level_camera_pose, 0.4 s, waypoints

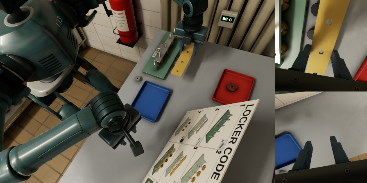R -106 530 152, 0 100 1, -66 1 -75, 38. L 132 570 513, 0 100 0, 88 0 -48, 44. Base. Camera 655, -12 86 50, 99 14 0
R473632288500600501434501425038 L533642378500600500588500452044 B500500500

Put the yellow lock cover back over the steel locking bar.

R473632288501600500434501425038 L514636392499600500588501452034
